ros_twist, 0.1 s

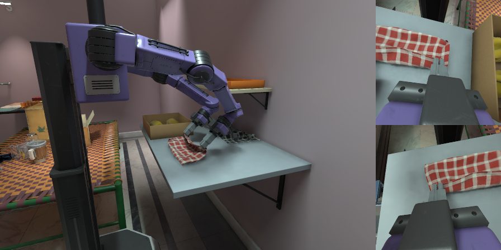R 443 -123 864, -73 0 -68, 0 100 0, 3. L 440 82 864, -73 0 -68, 0 100 0, 2. Base. Camera 57 -903 1191, 36 90 -26, 93 -37 -1

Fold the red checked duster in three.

right_twist: {linear: {x: -0.045, y: 0.007, z: 0.013}, angular: {x: 0.00, y: -0.26, z: 0.00}}
right_gripper: {position: 0.001}
left_twist: {linear: {x: -0.030, y: 0.005, z: 0.012}, angular: {x: -0.01, y: -0.26, z: 0.00}}
left_gripper: {position: 0.001}
cmd_vel: {linear: {x: 0.000, y: 0.000}, angular: {z: 0.00}}
